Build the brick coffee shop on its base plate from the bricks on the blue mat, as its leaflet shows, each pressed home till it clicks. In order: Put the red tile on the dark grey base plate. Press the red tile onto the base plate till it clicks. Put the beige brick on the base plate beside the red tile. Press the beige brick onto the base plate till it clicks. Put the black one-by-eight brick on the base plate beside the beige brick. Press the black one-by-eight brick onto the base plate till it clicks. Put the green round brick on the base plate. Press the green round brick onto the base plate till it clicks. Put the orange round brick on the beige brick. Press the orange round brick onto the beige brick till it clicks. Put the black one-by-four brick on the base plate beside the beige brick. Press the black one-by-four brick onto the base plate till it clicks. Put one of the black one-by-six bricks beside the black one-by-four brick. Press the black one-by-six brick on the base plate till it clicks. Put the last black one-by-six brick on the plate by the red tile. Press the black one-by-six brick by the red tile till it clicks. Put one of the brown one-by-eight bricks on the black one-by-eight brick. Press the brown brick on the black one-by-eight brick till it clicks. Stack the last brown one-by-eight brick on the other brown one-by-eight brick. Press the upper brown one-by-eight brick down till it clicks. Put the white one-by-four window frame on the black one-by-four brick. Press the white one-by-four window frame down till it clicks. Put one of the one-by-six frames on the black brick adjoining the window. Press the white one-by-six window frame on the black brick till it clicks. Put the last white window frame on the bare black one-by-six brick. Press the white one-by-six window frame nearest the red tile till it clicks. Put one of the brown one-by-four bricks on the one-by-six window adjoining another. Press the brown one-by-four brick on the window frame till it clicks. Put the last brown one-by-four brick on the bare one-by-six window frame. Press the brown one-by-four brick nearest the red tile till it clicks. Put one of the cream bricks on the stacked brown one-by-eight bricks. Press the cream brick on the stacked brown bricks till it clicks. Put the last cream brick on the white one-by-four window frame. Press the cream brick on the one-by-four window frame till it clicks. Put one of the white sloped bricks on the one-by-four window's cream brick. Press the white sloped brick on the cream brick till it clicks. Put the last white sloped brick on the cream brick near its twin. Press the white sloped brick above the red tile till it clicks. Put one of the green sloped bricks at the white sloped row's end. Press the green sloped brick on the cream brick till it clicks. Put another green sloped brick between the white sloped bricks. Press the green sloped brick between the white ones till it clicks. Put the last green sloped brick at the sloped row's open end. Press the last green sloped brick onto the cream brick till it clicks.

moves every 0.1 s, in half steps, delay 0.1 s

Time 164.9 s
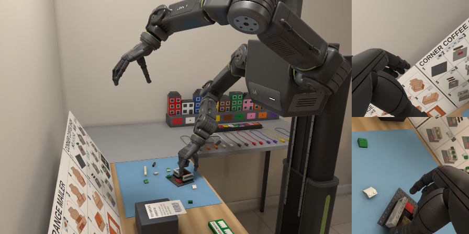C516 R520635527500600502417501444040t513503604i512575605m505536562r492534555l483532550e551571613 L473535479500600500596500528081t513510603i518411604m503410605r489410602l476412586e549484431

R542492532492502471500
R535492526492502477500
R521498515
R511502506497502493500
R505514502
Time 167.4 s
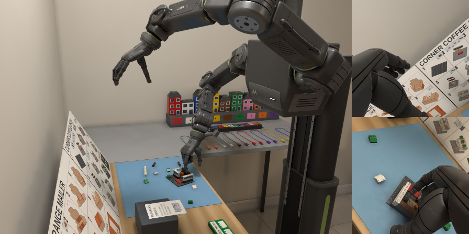C516 R524633535516599497421511440036t513506604i513572605m505536562r492534555l483532550e550561619 L474535479500600500596500528081t513510603i518411604m503410605r489410602l476412586e549484431

R419496560498458510500t500505500i501495500
R415498562498456510500t500501500i500498500
R415498562498456510500t500505500i500494500
R415500562498456512500t500499500i499500500
R414504563498456512500i500501500
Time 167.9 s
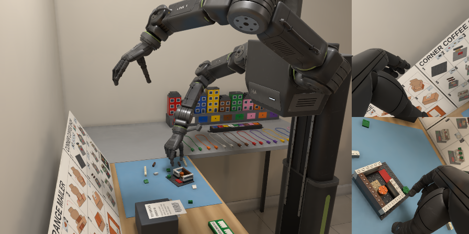C516 R505633549509600500446505416029t513511604i513567605m505536562r492534555l483532550e544548623 L473535479500600500596500528081t513510603i518411604m503410605r489410602l476412586e550484431

R414508563498456512500
R414512563498454512500
R420518558498456510500
R435526547497462508500
R453534533497472508500
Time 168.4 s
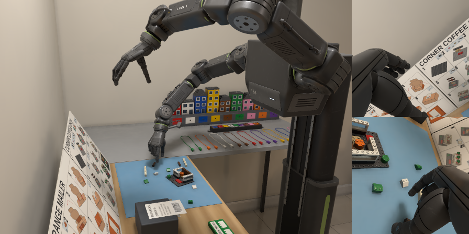C516 R488636561503600501471502404032t513509604i513569605m505536562r492534555l483532550e540548620 L473535479500600500596500528081t513510603i518411604m503410605r489410602l476412586e550484431

R473526518498482505500
hold
hold
hold
hold
hold
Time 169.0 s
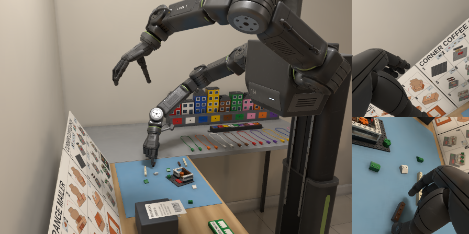C516 R483640565500600500482500402032t513509604i513569605m505536562r492534555l483532550e538553617 L473535479500600500596500528081t513510603i518411604m503410605r489410602l476412586e550484431

R502510499t500503500i500497500
R503520501t500505500i500495500
R503524501t500505500i500495500
R502518499t500505500i500495500
Rt500504500i500495500
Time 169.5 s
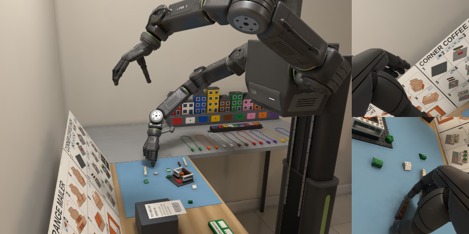C516 R483643565500600500481500402025t513513604i513565605m505536562r492534555l483532550e538555616 L473535479500600500596500528081t513510603i518411604m503410605r489410602l476412586e550484431

Rt500504500i500495500
Rt500504500i500495500
Rt500504500i500495500
Rt500501500i500499500
R502500499t500504499i500496499
Rt500508498i501491498m500500498r500500498l500500498
Rt500509498m500500497
Ri501490498r500500497l501500498
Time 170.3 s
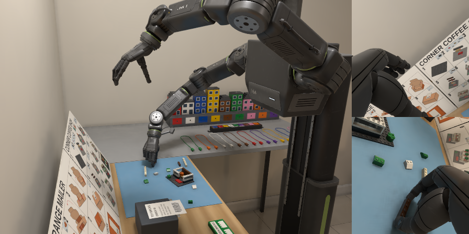C516 R483644565500600500481500402017t513518604i513559605m505536562r492534555l482532549e537556615 L473535479500600500596500528081t513510603i518411604m503410605r489410602l476412586e550484431

Rm500500497l501500498
Rm500500497r500500498
Rr500500498l500500498
R507486497501504502500m500500497r500500498l500500498
R513462490501508502500
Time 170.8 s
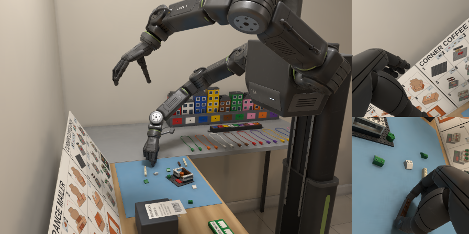C516 R483644565500600500481500402017t513518604i513558605m506537557r492533551l483532546e537556615 L473535479500600500596500528081t513510603i518411604m503410605r489410602l476412586e550484431

R526442480501520502500i501491498m500500498r500500498l500501498
R544438466502536499500
R557448456502546499500t501509498m500501498r500501498
R565462448499552498500
R565472444497552499500
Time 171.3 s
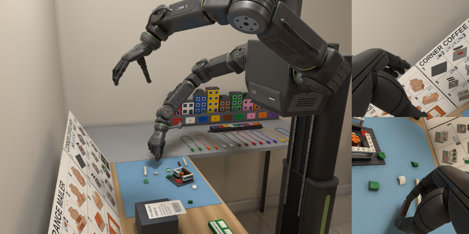C516 R490634560500600502461502408017t513518604i512558605m506537554r492534548l482533544e540547621 L474535479500600500596500528081t513510603i518411604m503410605r489410602l476412586e550484431

R568482441496554500500
R568488441496556502500t500509499r499501499l500501499
R568496441499560503500
R562500446499558503500
R550510455497550503500
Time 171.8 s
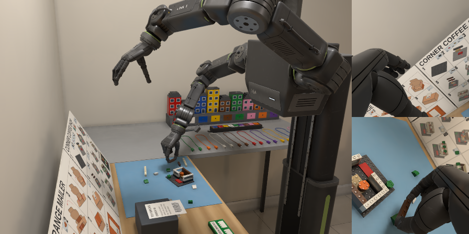C516 R504632548501600501429501430017t513518604i512558605m506538553r491535547l482534543e546549624 L473535479500600500596500528081t513510603i518411604m503410605r489410602l476412586e549484431

R536518467497536503500
R522516480499520503500
hold
hold
hold
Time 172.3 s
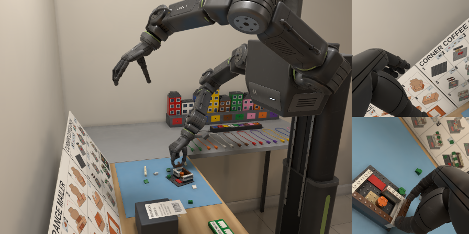C516 R510634543499600500416500446017t513518605i512558605m506538553r491535547l482534543e550559621 L473535479500600500596500528081t513510603i518411604m503410605r489410602l476412586e549484431

R503502497500500496500
R503504497499500494500
R501506497
R501506497501500497500
R502504499
